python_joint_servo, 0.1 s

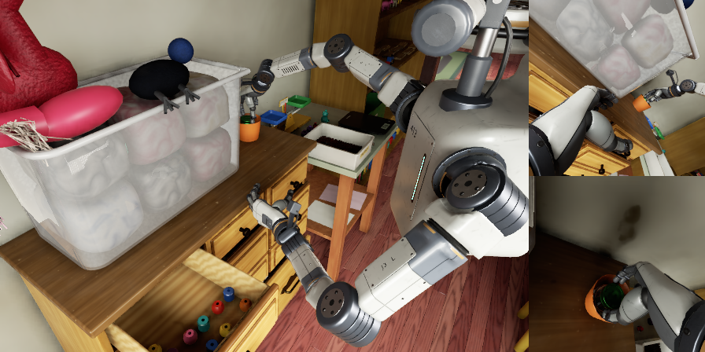R joints -64 122 21 51 105 -35 45, 498 -600 228, 1 -1 -100, 62 -78 2, 61, tips 16 11 125, 24 83 125, 7 90 125, -10 40 66, -21 39 60. L joints 42 16 -91 83 78 20 56, 380 -201 183, -18 -98 -2, -98 18 -1, 80, tips 15 0 124, 21 -94 125, 4 -94 126, -12 -95 122, -27 -94 107. Torso joints 585. Camera 345 601 771, 6 -83 -56, -100 -7 0
right.servo_j([-1.115, 2.134, 0.369, 0.884, 1.832, -0.613, 0.787])
right.gripper.move(0.061)
right.move_thumb(0.016, 0.011, 0.125)
right.move_index(0.024, 0.083, 0.125)
right.move_middle(0.007, 0.090, 0.125)
right.move_ring(-0.010, 0.040, 0.066)
right.move_little(-0.021, 0.039, 0.060)
left.servo_j([0.725, 0.283, -1.585, 1.452, 1.368, 0.356, 0.982])
left.gripper.move(0.080)
left.move_thumb(0.015, 0.000, 0.124)
left.move_index(0.021, -0.094, 0.125)
left.move_middle(0.004, -0.094, 0.126)
left.move_ring(-0.012, -0.095, 0.122)
left.move_little(-0.027, -0.094, 0.107)
torso.move(0.585)

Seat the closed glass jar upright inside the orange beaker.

right.servo_j([-1.036, 2.125, 0.360, 0.902, 1.818, -0.668, 0.766])
right.gripper.move(0.063)
right.move_thumb(0.015, 0.009, 0.124)
right.move_middle(0.006, 0.087, 0.125)
right.move_little(-0.021, 0.040, 0.059)
left.gripper.move(0.079)
left.move_ring(-0.012, -0.094, 0.121)
left.move_little(-0.028, -0.095, 0.107)
